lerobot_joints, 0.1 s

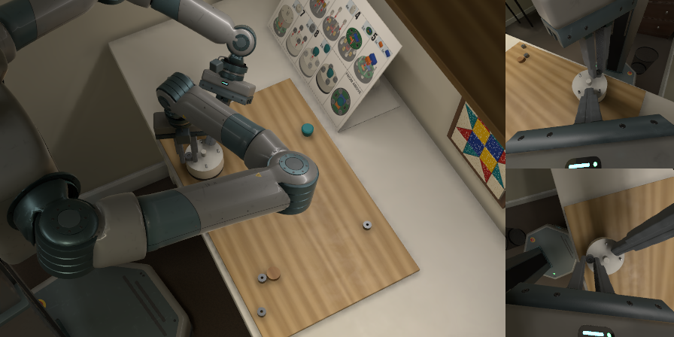R joints 75 17 -96 118 -108 87 45, 435 1 72, -1 0 -100, 84 -54 0, 19. L joints 80 17 -108 74 132 -78 -110, 507 7 73, -64 -31 -70, -43 90 -1, 0. Torso joints 776. Base. Camera 34 -846 1534, 30 42 -86, 79 -61 -2
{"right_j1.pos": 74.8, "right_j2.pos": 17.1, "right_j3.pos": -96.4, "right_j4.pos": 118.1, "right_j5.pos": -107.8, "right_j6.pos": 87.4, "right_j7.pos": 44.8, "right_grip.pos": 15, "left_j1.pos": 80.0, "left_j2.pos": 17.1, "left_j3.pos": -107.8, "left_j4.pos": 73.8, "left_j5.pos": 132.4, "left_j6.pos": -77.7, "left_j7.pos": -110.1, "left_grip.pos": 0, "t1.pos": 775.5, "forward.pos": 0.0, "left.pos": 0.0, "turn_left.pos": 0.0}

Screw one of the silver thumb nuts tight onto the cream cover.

{"right_j1.pos": 74.4, "right_j2.pos": 17.3, "right_j3.pos": -95.9, "right_j4.pos": 117.8, "right_j5.pos": -108.2, "right_j6.pos": 87.9, "right_j7.pos": 50.0, "right_grip.pos": 10, "left_j1.pos": 79.9, "left_j2.pos": 17.1, "left_j3.pos": -108.1, "left_j4.pos": 73.8, "left_j5.pos": 132.1, "left_j6.pos": -77.4, "left_j7.pos": -110.0, "left_grip.pos": 0, "t1.pos": 774.9, "forward.pos": 0.1, "left.pos": 0.0, "turn_left.pos": 0.0}
